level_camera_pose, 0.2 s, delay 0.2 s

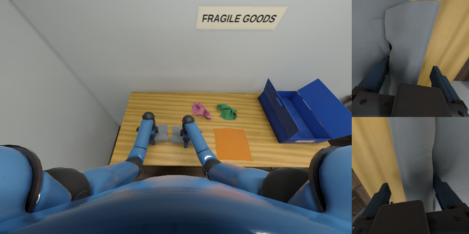R 76 864 321, -1 97 -26, 8 26 96, 86. L -172 862 343, 2 96 -27, 9 -27 -96, 86. Base. Head 0 58. Camera 902, 0 85 53, 100 0 0
R519716330499597474508526596086 L457716336502596473509473404086 B500500500 E500500

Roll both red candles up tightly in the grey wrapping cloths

R519716331501600505509495599086 L457716336500600504510504401086
